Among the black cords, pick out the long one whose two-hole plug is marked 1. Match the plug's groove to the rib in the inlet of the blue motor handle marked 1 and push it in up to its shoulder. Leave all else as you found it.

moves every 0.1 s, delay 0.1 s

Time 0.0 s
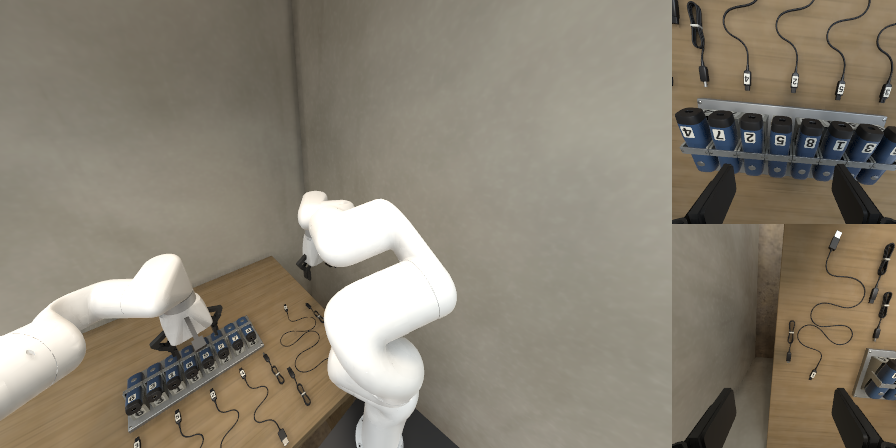C528 R482630404500600500430500429089e510559301 L399649350500600500430500429089e402574244

hold
R497502500500495500500 L497500497
R493506501500488500500 L493500493500499500500
R487511501500477500500 L485500485500497500500
R481516501500467500500 L477500477500496500500
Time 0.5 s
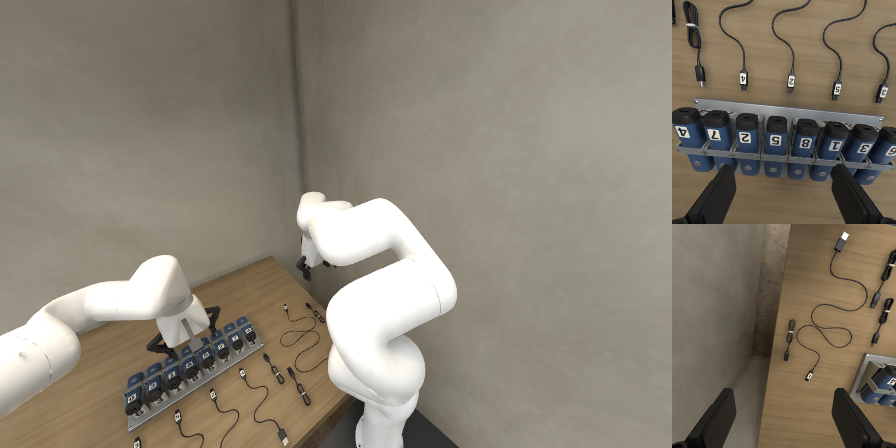C528 R481631404500600500438500422089e511559302 L397649348500600500430500428089e402574243

R476519501500457500500 L469500468500495500500
R474521502500450500500 L463499463500494500500
R475520502500447500500 L461500460500493500500
R474520502501446500485 L459500459500493500500
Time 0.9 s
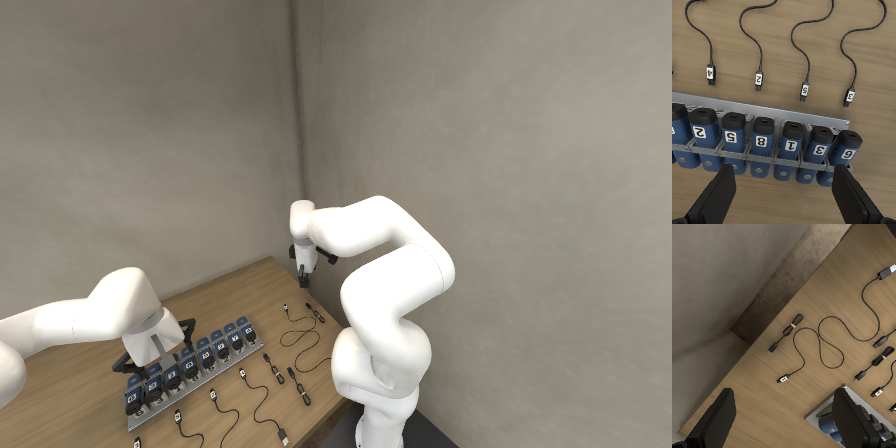C528 R471639405500600499494499400089e515557308 L385649335500600500436500424089e400567233

R475521502501446501500 L458500458500493500500
R476522502500446501470 L460500458500493499500
R478523502500447500500 L461500459500493499500
R478523502501446500481 L459500459500493500500
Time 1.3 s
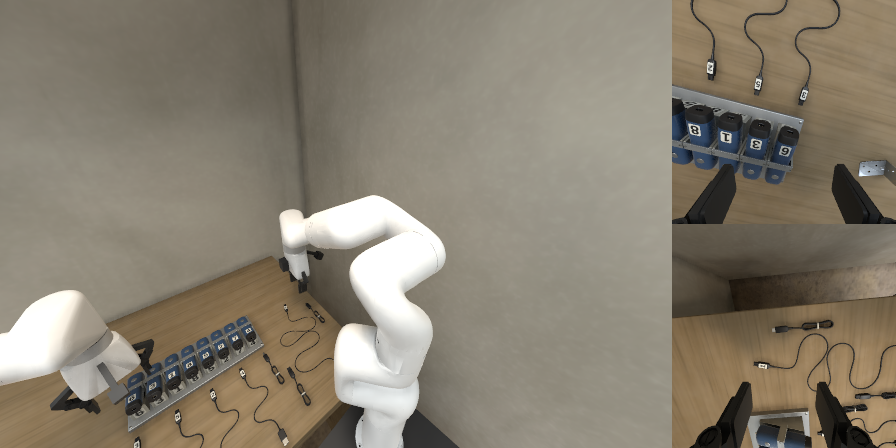C528 R462648406500600499564499423059e518557318 L368649319500600501443500418089e400562221

R479525501501446501500 L460500459499493500500
R482526502500446501478 L460500459499493500500
R484528501500449500500e505507531 L462500462500493500500
R486528501501453500500 L466500465500494500500
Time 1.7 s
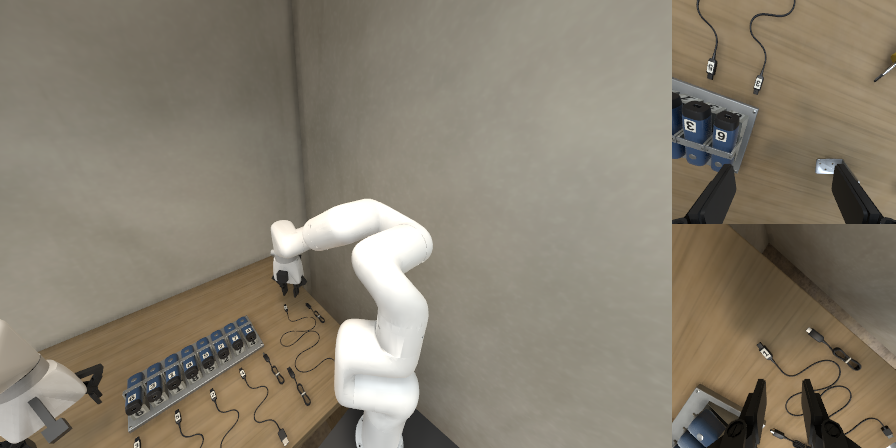C528 R454658406500600499599500488030e519559330 L352649303500600500452500412089e401559213

R488529501501462501500 L475500474500496500500
R489531501500471501500 L483500482499497500500
R492527501500482500500 L490501489499498500500
R495520501500491500500
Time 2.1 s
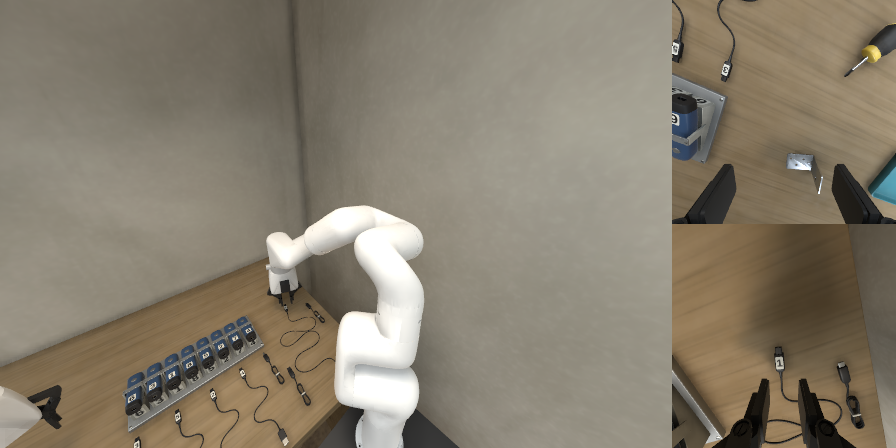C528 R449670407500600499593500536029e521562342 L343650293500600500457500410089e401558209

R497511500
R498505500501499500500
R500502500
hold
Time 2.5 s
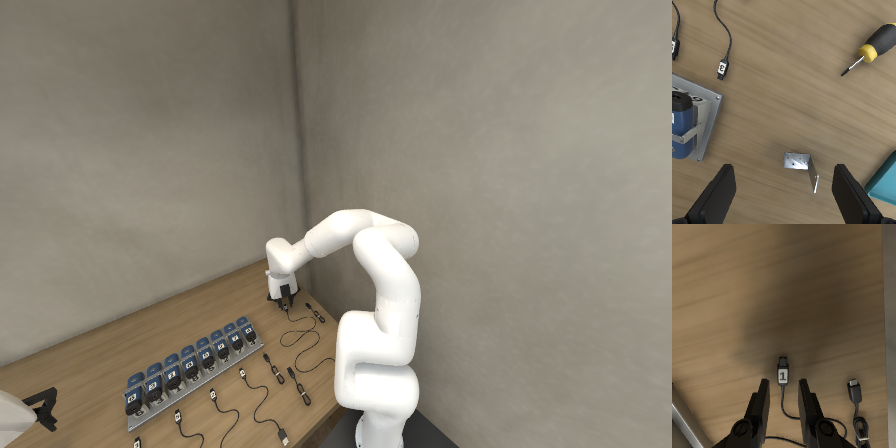C528 R448674407500600500591500541029e520565346 L342649292500600500457500410089e401558208

hold
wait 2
R500502500500501500500
R500505500
R501509499500501500500
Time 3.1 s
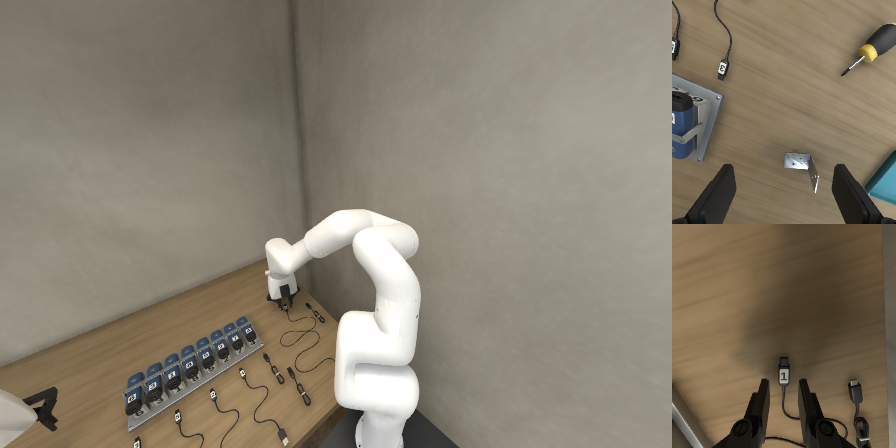C528 R448674407500600500591500541029e520564346 L342649293500600500457500410089e401558208

R501511500500501500500
R501510500
R500508500500501500500
hold
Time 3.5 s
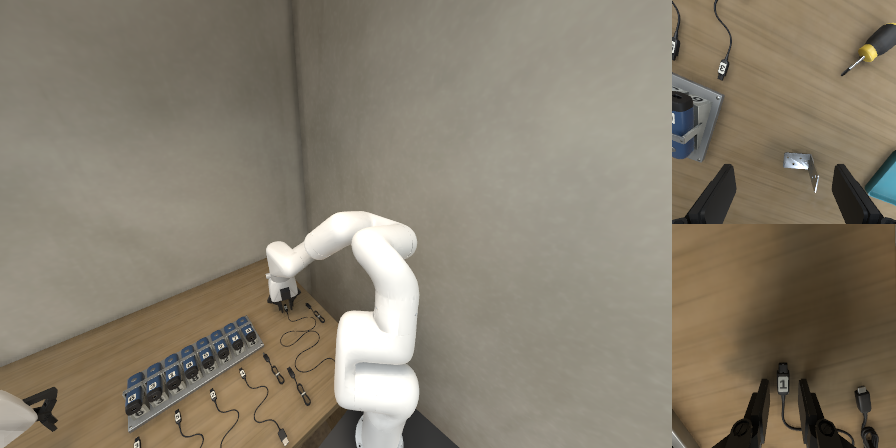C528 R448678407500600500592500540029e520566348 L342649292500600500457500410089e401558208

hold
hold
R500500500500500500471
R500500500
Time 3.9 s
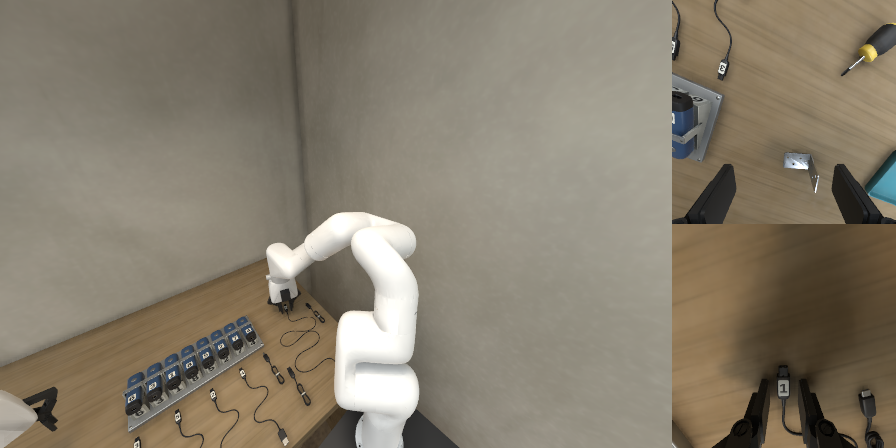C528 R448679407500600500592500539029e520566349 L342649292500600500457500410089e401558208

hold
hold
hold
hold
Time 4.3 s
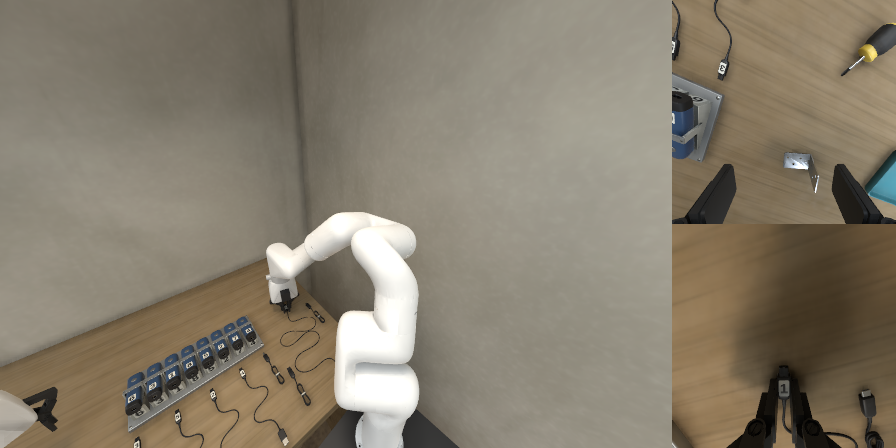C528 R448679407500600500592500539012e520566349 L342649292500600500457500410089e401558208

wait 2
R500495500
R500487500
R499475499
R498466496e503490480
R498461494
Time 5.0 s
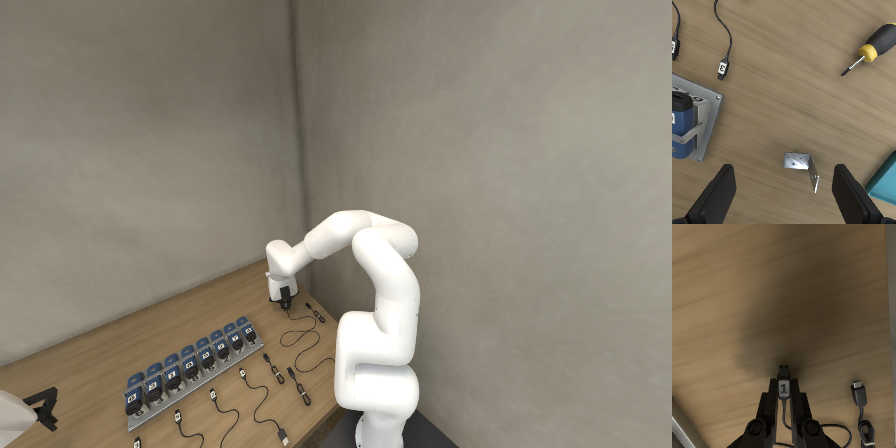C528 R448674406500600500592500539012e520564346 L342649292500600500457500410089e401558208

R499462492
R499471492
R499481494499500500500
R499491497
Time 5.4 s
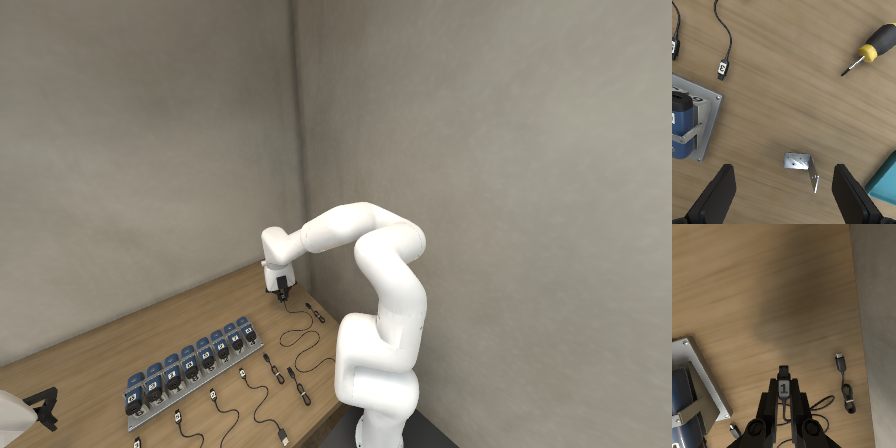C528 R447660404500600501592500539012e520560335 L342649293500600500457500410089e401558209

hold
R500499500
hold
hold
R500498494
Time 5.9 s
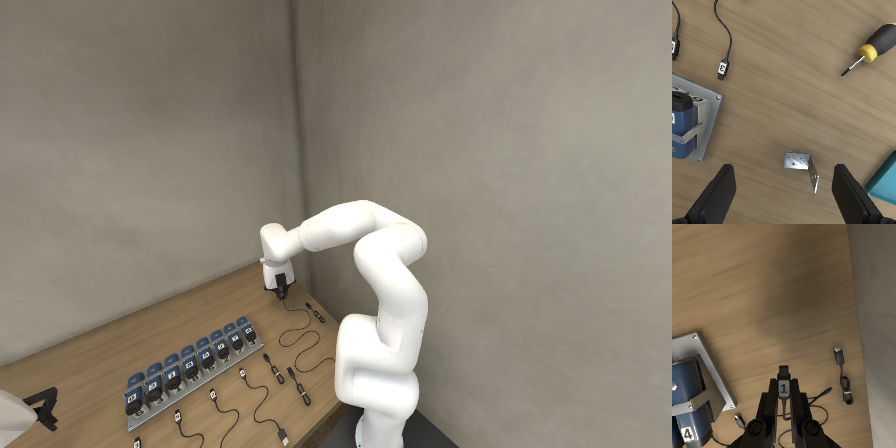C528 R447657403500600500592500539012e520560334 L342649292500600500457500410089e401558208

R500495486499499499500
R499491473498497499500
R499488462497496498500
R498485452496495498500
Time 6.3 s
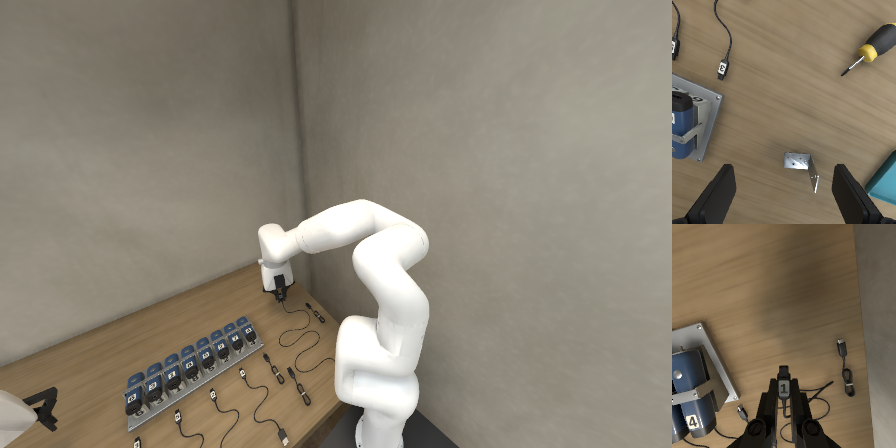C528 R447656398501600499591500541012e518558328 L342649292500600500457500410089e401558208

R496482446496494497500
R495483443495494497500
R491484443495494497500e495505455
R485488444495495497500
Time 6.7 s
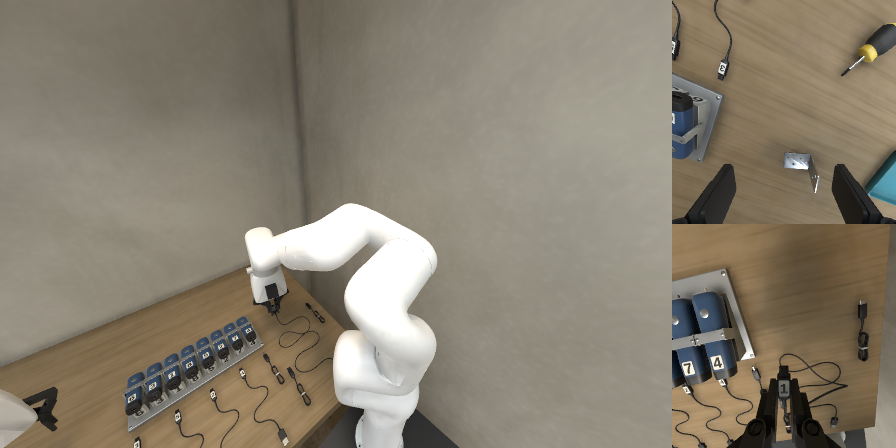C528 R446649377504600495588499547012e514558306 L342649293500600500457500410089e401558209

R478490446495495497500
R470494450496495498500
R464497453496496498500
R460501455496496498500e496496529
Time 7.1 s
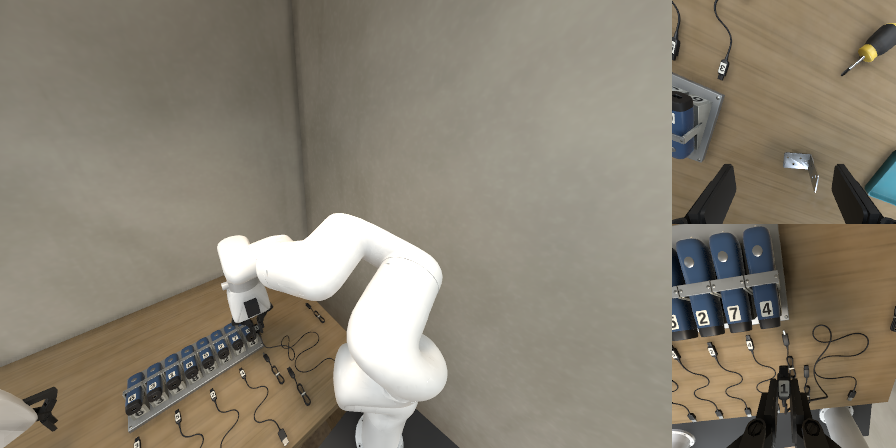C528 R437645356508599490585499553012e514559298 L342649293500600500457500410089e401558209

R459503459497496498500e498495556
R458502460497496499500e502502591
R457501462498497500500e492513595
R457510463497497499500e473523573
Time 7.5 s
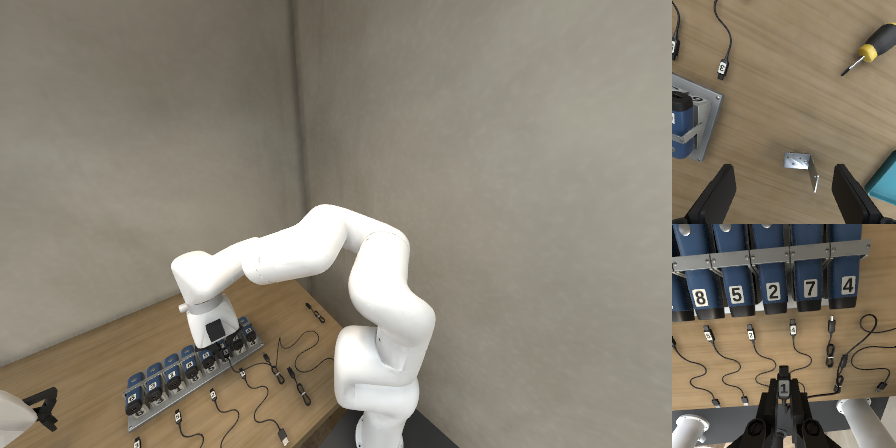C528 R421646339512598486581499558012e514558320 L342649292500600500457500410089e401558208

R458520462497496498500e459527546
R462529469498496499500e456528530
R467532475498497499500
R473527486
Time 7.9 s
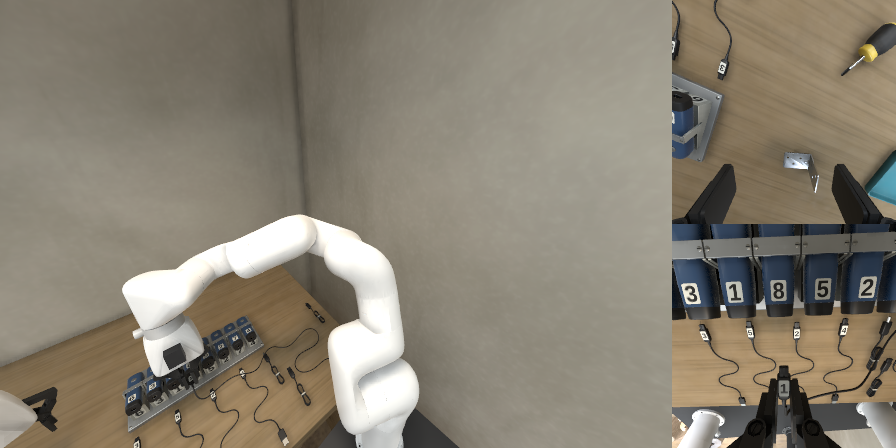C528 R405652325515597482579499562012e500568343 L342649292500600500457500410089e401558208

R478519499499499500500
R484511507
R490507508
R495503505
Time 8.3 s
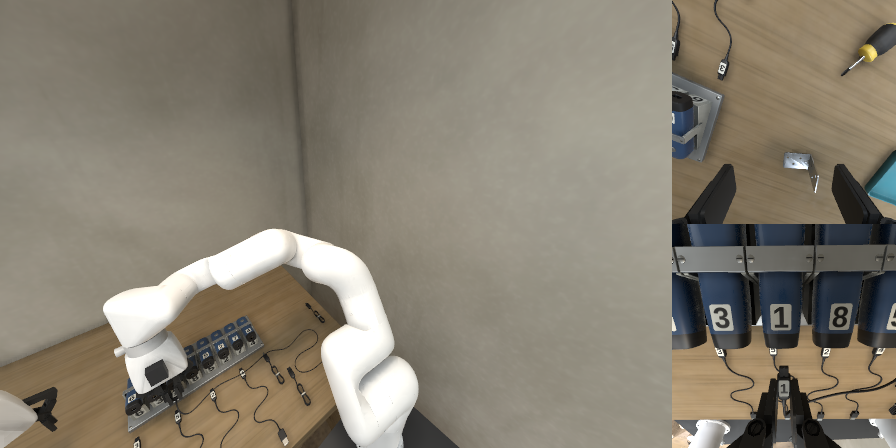C528 R395660323516597481577500563012e489576347 L342649292500600500457500410089e401558208

hold
hold
hold
hold
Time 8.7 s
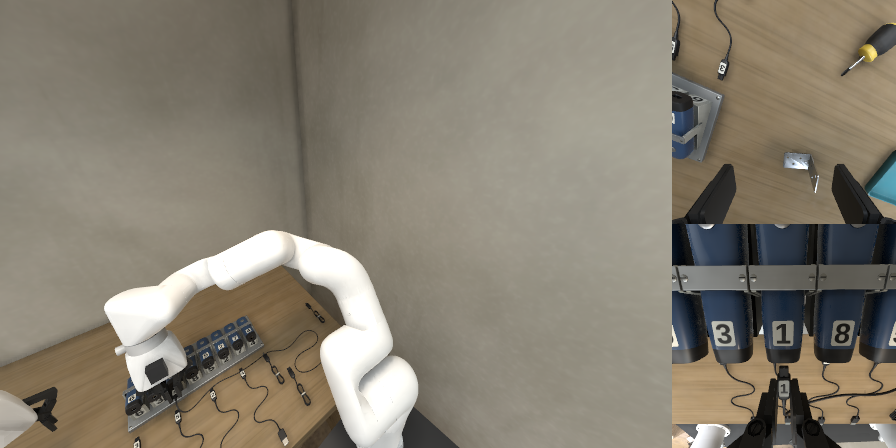C528 R394661324515597481577500564012e488577348 L342649292500600500457500410089e401558208

hold
R500500501
R499501502
R497501504501500500500
R497502504
R497501503
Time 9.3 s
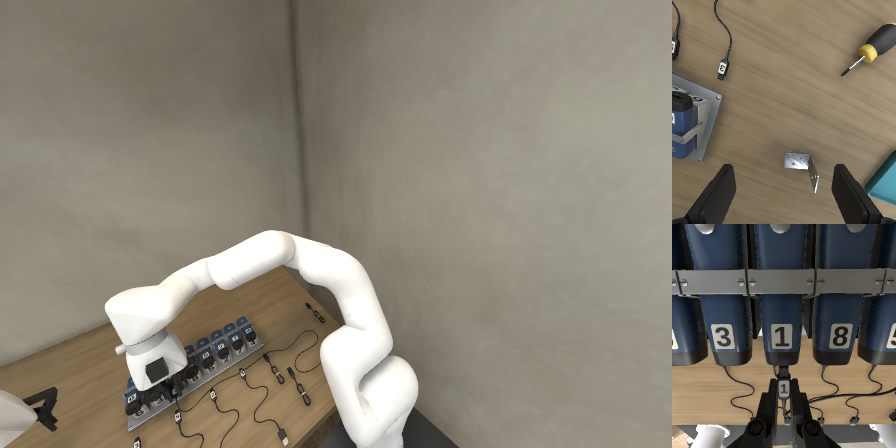C528 R394662325516597481577500563012e488577348 L342649292500600500457500410089e401558208

R497501503
R497501504
R497501504
R497502506
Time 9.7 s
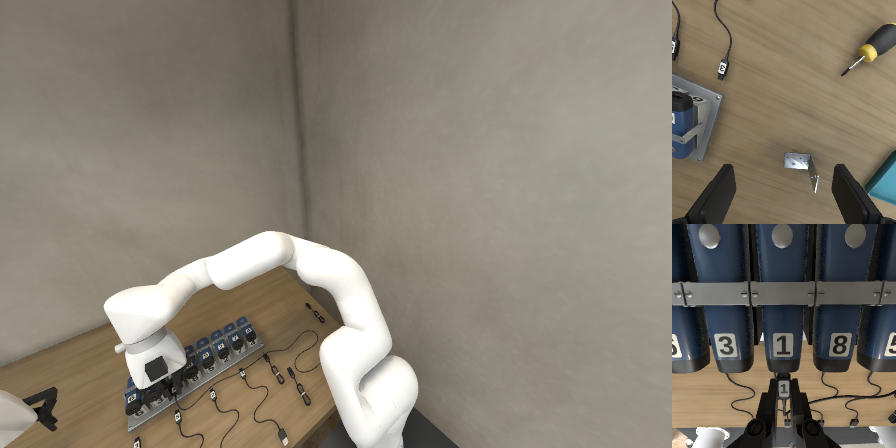C528 R393662326516597482577499564012e487578348 L342649292500600500457500410089e401558208

R496502507500500501500
R495502508
R495502509
R494503510
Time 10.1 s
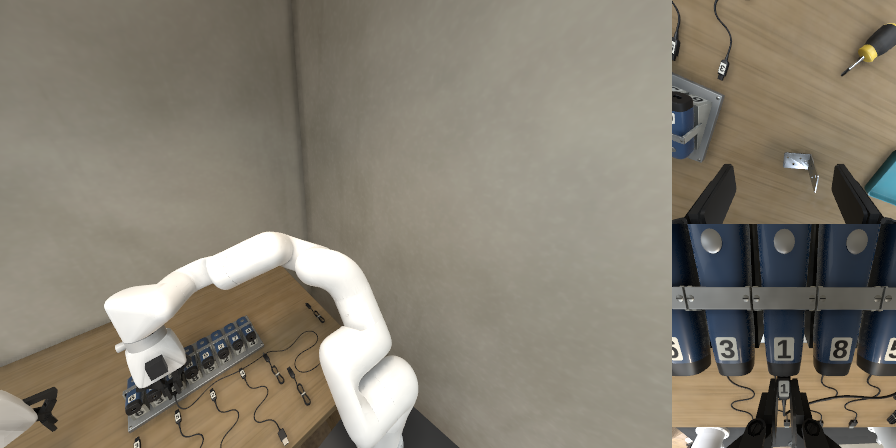C528 R392662327516597481577500564012e486579348 L342649293500600500457500410089e401558209

R494503510
R494503510
hold
hold
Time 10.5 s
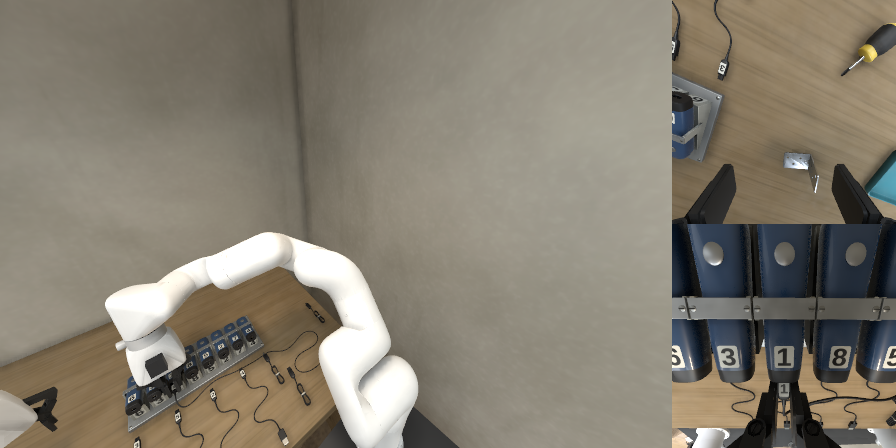C528 R391662328516597481577500564012e485580348 L342649293500600500457500410089e401558209

hold
R498501505
R500501502
R501500500
R502500499
hold
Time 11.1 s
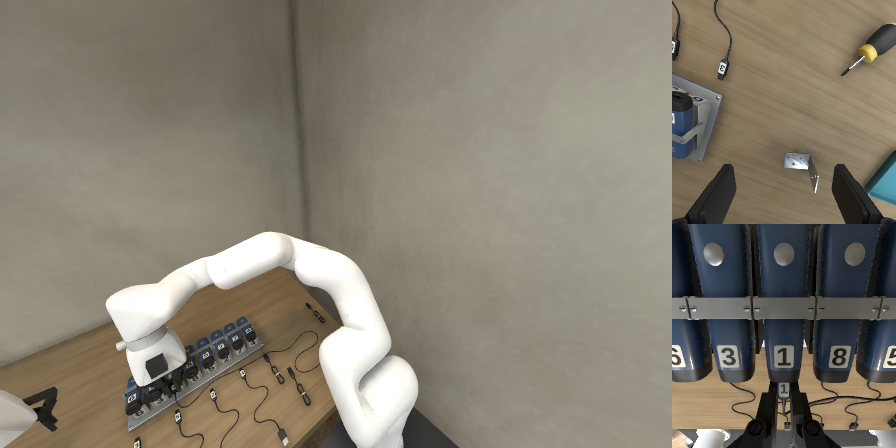C528 R391662328515597482577500564012e486579348 L342649292500600500457500410089e401558208

hold
R501500499500500499518
R500500500500500499528
hold
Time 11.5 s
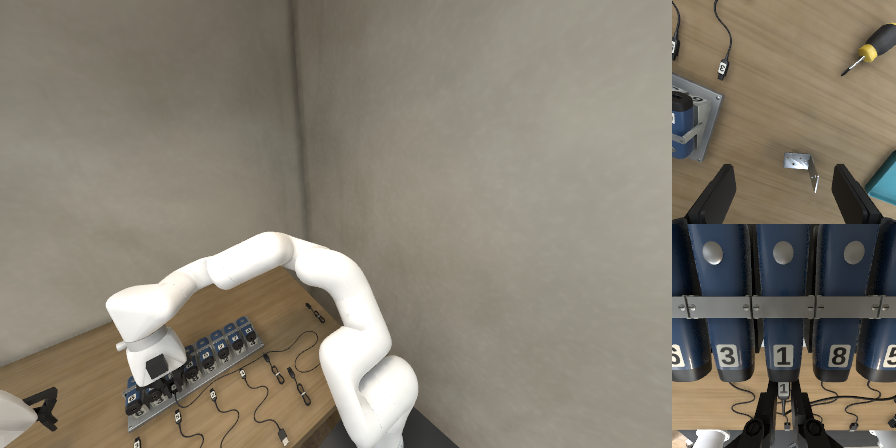C528 R391662327515597482577500564020e486579348 L342649292500600500457500410089e401558208

hold
hold
R500499499
R500493500
R500486499500500500510
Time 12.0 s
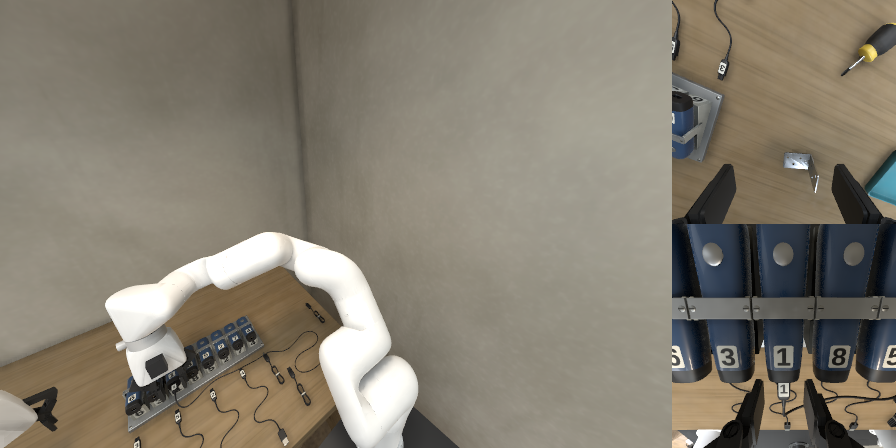C528 R391662328515597482577500564040e486579348 L342649292500600500457500410089e401558208

R503473496e507493497
R507464492500500500540
R510458488500500500539
R512460485
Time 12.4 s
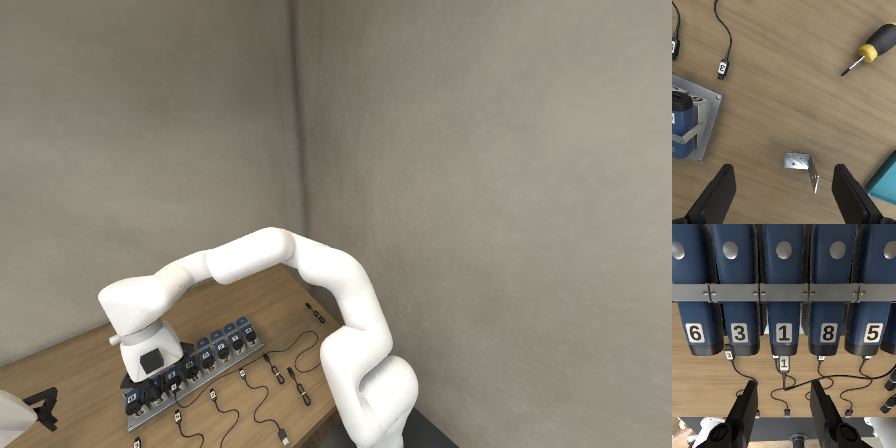C528 R392653326515597482577500564058e488576346 L342649292500600500457500410089e401558208

R511471486
R508481493
R504492496
hold
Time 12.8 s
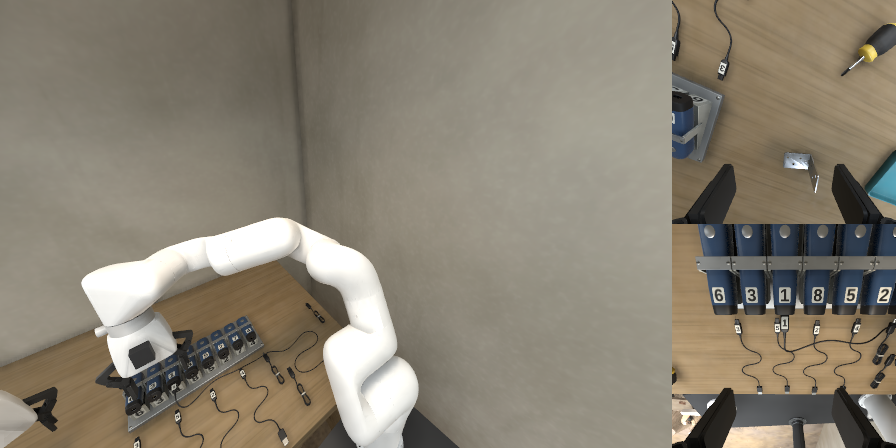C528 R396641321515597482577500564089e493571342 L342649292500600500457500410089e401558208

hold
hold
hold
hold
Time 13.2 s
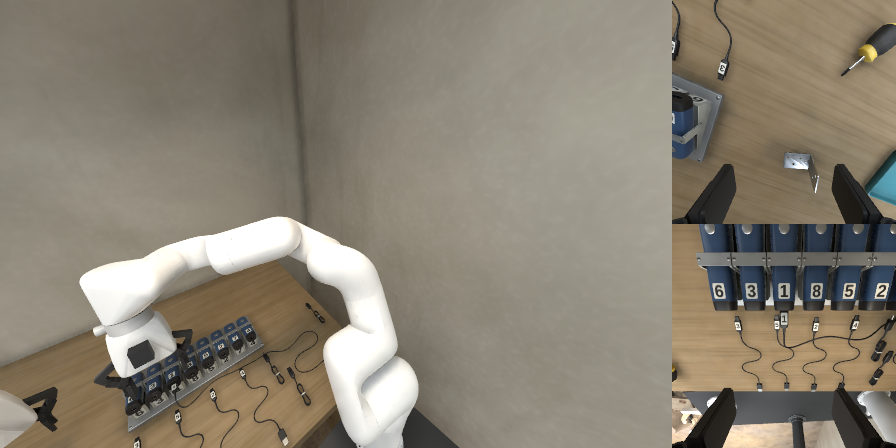C528 R397640321515597482577500564089e493571342 L342649292500600500457500410089e401558208

hold
hold
hold
hold
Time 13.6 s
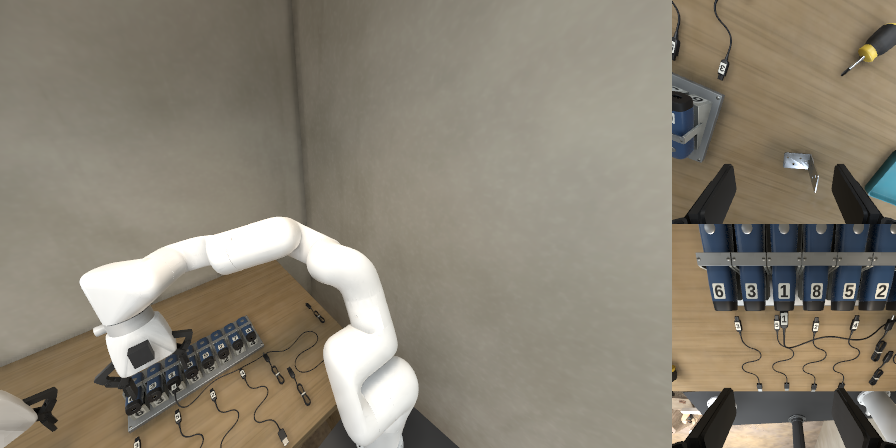C528 R397640321515597482577500564089e493571342 L342649292500600500457500410089e401558208

done
